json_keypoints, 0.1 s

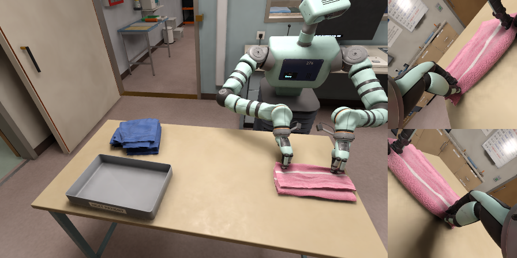R 645 -111 24, 17 2 -99, 98 10 17, 1, tips 13 31 105, 18 44 106, 4 45 105. L 645 67 26, 17 -2 -99, -98 11 -17, 0, tips 13 -31 105, 18 -42 105, 3 -43 105. Base. Camera 1269 -323 653, -78 -18 -60, -19 98 -5
{"right": {"points": [624.7, -113.6, 142.6, 634.3, -112.1, 22.5, 655.1, -109.9, 26.1], "thumb": [12.7, 30.8, 104.7], "index": [17.7, 44.1, 106.1], "middle": [3.9, 45.2, 104.7]}, "left": {"points": [624.5, 69.5, 144.4, 634.7, 68.0, 24.4, 654.3, 65.9, 27.7], "thumb": [13.1, -31.1, 105.4], "index": [17.9, -41.9, 105.4], "middle": [3.3, -43.0, 105.3]}, "base": [0.0, 0.0, 0.000]}

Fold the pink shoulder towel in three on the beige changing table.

{"right": {"points": [632.1, -113.6, 153.8, 642.6, -112.1, 33.9, 662.2, -110.0, 37.3], "thumb": [19.7, 72.9, 76.0], "index": [14.7, 13.2, 86.1], "middle": [4.2, 31.7, 97.0]}, "left": {"points": [631.6, 69.6, 155.4, 642.5, 68.0, 35.5, 662.1, 65.9, 39.0], "thumb": [19.6, -76.1, 74.8], "index": [13.7, -13.3, 86.8], "middle": [4.6, -28.0, 96.0]}, "base": [0.1, 0.0, 0.000]}
